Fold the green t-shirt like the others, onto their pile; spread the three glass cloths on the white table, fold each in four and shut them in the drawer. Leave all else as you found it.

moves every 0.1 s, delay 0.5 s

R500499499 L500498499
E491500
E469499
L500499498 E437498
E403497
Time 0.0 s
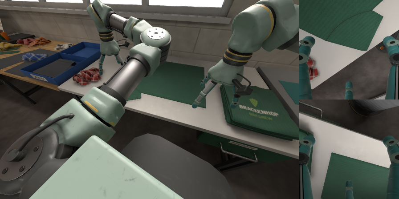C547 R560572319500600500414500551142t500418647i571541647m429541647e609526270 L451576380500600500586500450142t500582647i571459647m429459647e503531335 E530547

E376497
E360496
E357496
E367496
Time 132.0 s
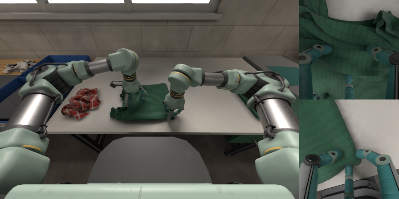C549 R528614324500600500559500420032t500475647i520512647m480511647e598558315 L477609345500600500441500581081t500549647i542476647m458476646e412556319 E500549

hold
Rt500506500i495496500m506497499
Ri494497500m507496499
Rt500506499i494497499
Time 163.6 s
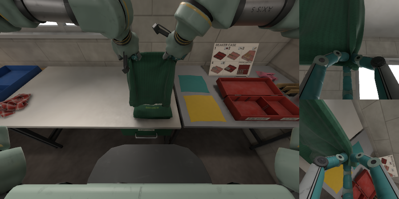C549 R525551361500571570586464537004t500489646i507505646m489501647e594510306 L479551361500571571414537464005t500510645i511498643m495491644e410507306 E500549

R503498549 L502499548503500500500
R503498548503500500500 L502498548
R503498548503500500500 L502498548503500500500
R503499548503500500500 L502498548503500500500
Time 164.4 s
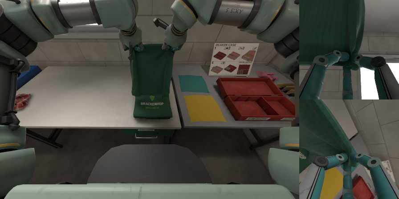C549 R526551387500569572586463536004t500489646i507505646m489501647e589516311 L481551386500569573414537465005t500510645i511498643m495491644e416516313 E500549

R503508547503500500500 L502507547503500500500
R502510545503500500500 L502509545503500500500
R502510538503500500500 L502510538503500500500
R502510529 L501510529
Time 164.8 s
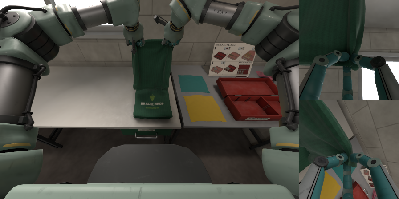C549 R527552403499567574585462535004t500489646i507505646m489501647e583520315 L482552403499567574415538465005t500510645i511498643m495491644e424522318 E500549

R501511516 L501511516
R500514506 L500514505
R500521498500500500500 L500521498500500500500
R500527494499500500500 L499527494499500500500
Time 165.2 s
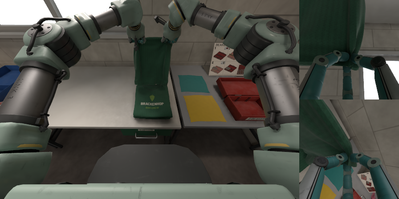C549 R528555419500566575585461534004t500490646i507505646m489501647e574526319 L482555418499566575414539466005t500510645i511498643m495491644e435528321 E500549

R500530489497500500500 L500530489497500499500
R500531484496500500500 L500531484496500499500
R500529479496500500500e512516501 L499529479496500500500e487510501
R500527475496500500500 L499528475496500500500
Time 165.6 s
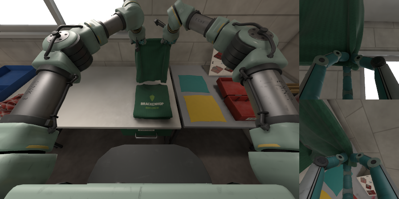C549 R528559425499565576586461534004t500490646i507505646m489501647e568530321 L483559425499565576414539466005t500510645i511498643m495491644e441532323 E500549

R500526473 L499526473497500500500
R500525472497500500500 L500525472497500500500
R500525472497500500500 L500525472497500500500
R500525472497500500500 L500525472497500500500
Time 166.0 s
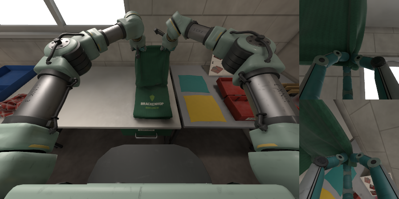C549 R528569422500567574586462535004t500490646i507505646m489501647e571534322 L483569422500567574415538465005t500510645i511498643m495491644e438537323 E500549

R500525472497500500500 L499525472497500500500
R500525472497500500500 L499525472497500500500
R500524472497500500500 L500524471497500500500
R500524472497500500500 L500524471497500500500
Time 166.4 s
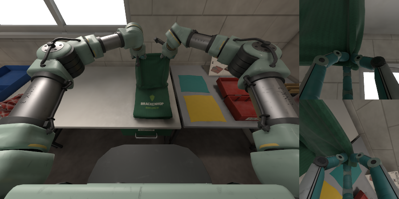C549 R528578414500570572586463536004t500490646i507505646m489501647e578538321 L483578414500570572414537464005t500510645i511498643m495491644e432539323 E500549

R500524472 L500524471497500500500
R500524471497500500500 L500525472
R500524472 L499524472497500500500
R500524472497500500500 L499524472
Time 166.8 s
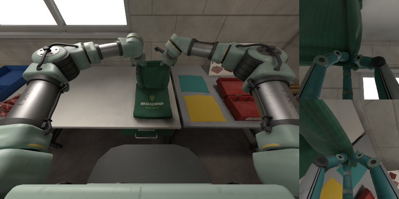C549 R528587405500572569586464537004t500490646i507505646m489501647e583540320 L483587405500572569414536463005t500510645i511498643m495491644e426542323 E500549

R500525472497500500500 L500524472497500500500
R499525472497500500500 L500525472497500500500
R500525472497500500500 L500525473496500500500
R500525473496500500500 L500525473496500500500
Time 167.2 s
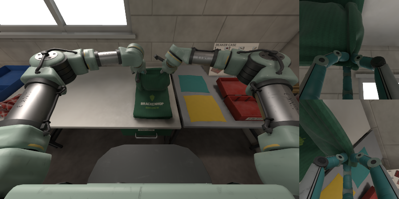C549 R528595397500574567586465539004t500490646i507505646m489501647e587543319 L483595397500574567414535462005t500510645i511498643m495491644e422545322 E500549

R500525473496500500500 L500525473496500500500
R499525473496499500500 L500526472496500500500
R500525473497500500500 L500525473496500500500
R500525473497500500500 L499525473
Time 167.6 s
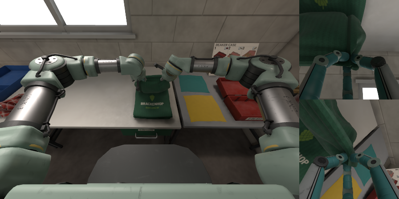C549 R528605387500576565586467540004t500490646i507505646m489501647e591547318 L483605387500576565414533460005t500510645i511498643m495491644e419549321 E500549

R500526473496500500500 L499525473497500500500e498511499
R500525473 L499525473497500500500
R500525473496500500500 L500525473496500500500
R500525473 L500526473496500500500
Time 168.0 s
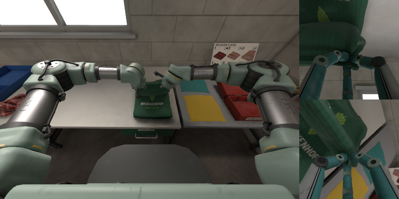C549 R528612380499579562585468541004t500490646i507505646m489501647e592550317 L483612380500579562414532459005t500510645i511498643m495491644e418552321 E500549

R500525473496500499500 L500525473496500500500
R500525473 L500525473
R499525473496500500500 L500525472496500500500
R499525472496500500500m542481460 L500525472496500500500
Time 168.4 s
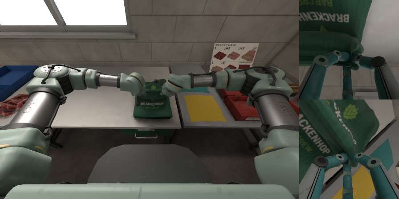C549 R528621372499581559586470542004t500490646i506505646m489501647e593554317 L483621371500581559414530458005t500510645i511498643m495491644e416556321 E500549

R500524472495500500500 L500524472495500500500
R500523471495500500500e498508500 L500523471495500500500
R500521469495500500500e497504501 L500520469495500500500
R500516469495500500500e496499502 L500517468495499500500
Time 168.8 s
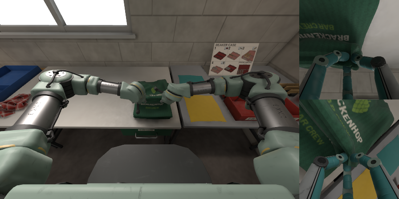C549 R529630363500583556585471543004t500489646i506505646m489501647e594559316 L483630363500583556414529457005t500510645i511498643m495491644e416561320 E500549

R500512471495500500500e496498502 L500512471496500500500
R500508476e496494503 L500508475496500500500
R500505483e497497502 L500505483
hold
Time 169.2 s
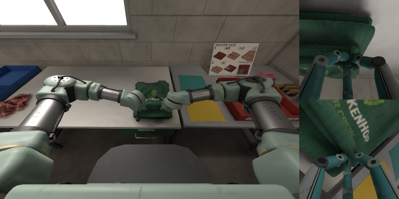C549 R528638354500586551586474544004t500490646i506505646m489501647e594563316 L483638354500586551414526456005t500510645i511499643m495491644e416566320 E500549

hold
hold
hold
R501502496t500528480i467479467m539483464 L499502496t500475482i468513475m527522472
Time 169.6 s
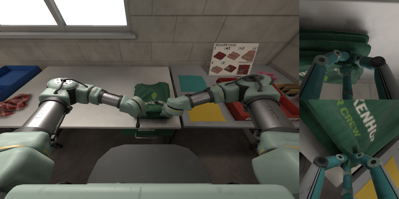C549 R528642347499588548586475545004t500490645i506506646m489501647e593562316 L483642346500587548415525455006t500510645i512499643m495491644e416569319 E500549

R501501496t500512491i483488485m523492483 L499501496t500490492i483504489m512513488
R501500496t500490499i508503498m497507497 L499500496t500510500i504492501m489500500
R501499496t500480502i519509501m485513500 L500499496t500519502i514486504m480495503
R500497497t500478503i521510502m483515501 L500497497t500521503i516485504m478494504
R500495498i519510502m485511502 L500495498i516487503m481494503
R499494498t500496500i513507500m494504500 L500495498t500504500i507494501m487495501
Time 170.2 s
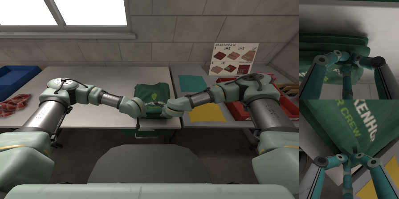C549 R528642345500588548586476546004t500490645i506506646m489501647e593562317 L483642345500588548415525455006t500510645i512499643m495491644e416569319 E500549

R500495497t500501500i504502500m499500500 L500495497t500499500i501500500m497499500
R500496496i497499500m501499500 L500496497m503501500
R500497496t500502500i495497500 L500496496i498502500m505502500
R500497496 L499497495m504501500
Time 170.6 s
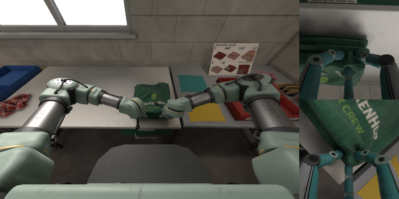C549 R529642344500588547586476546034t500473647i521512646m479512646e593561317 L483642344500588547414524454035t500527646i521488646m479487646e416569319 E500549

R500497496 L499497495i499501500
R500498496 L499498496
R500498496 L500498497
hold
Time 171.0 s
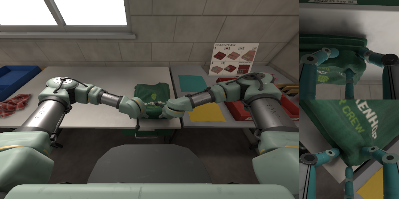C549 R529641344500588547586476546049t500469647i530517646m473515647e593561317 L483641343500588547414524454049t500531647i528484647m470484647e416568319 E500549

hold
L500499498
hold
hold
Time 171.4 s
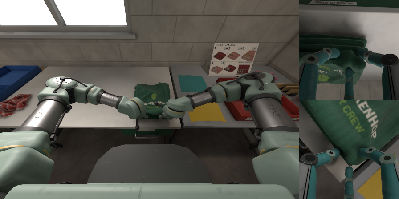C549 R529640343500588547586476546045t500470647i527515646m473515647e593560317 L483640342500588547414524454045t500531647i526485647m473485647e416567320 E500549

hold
hold
L501499499
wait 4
R499498492498500500500 L500498491498500500500
R499497485496500500500 L500497484496500500500
